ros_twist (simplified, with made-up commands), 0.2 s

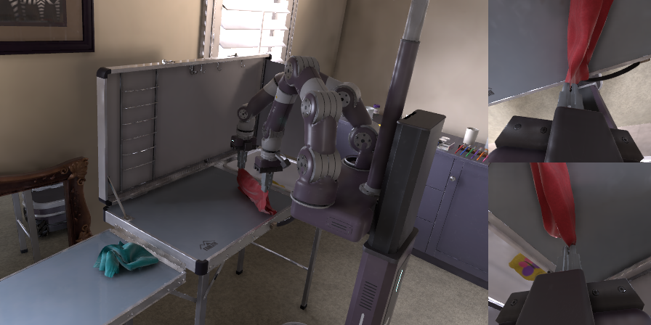R 514 -106 906, -1 0 -100, 51 86 0, 2. L 323 4 906, -1 0 -100, -50 -87 1, 2. Base. Camera -379 1268 1580, 50 -78 -37, -81 -57 11

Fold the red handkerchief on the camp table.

right_twist: {linear: {x: 0.047, y: 0.080, z: -0.051}, angular: {x: -0.01, y: -0.04, z: 0.01}}
right_gripper: {position: 0.003}
left_twist: {linear: {x: 0.047, y: 0.081, z: -0.051}, angular: {x: -0.02, y: -0.04, z: 0.04}}
left_gripper: {position: 0.002}
cmd_vel: {linear: {x: 0.000, y: 0.000}, angular: {z: 0.00}}
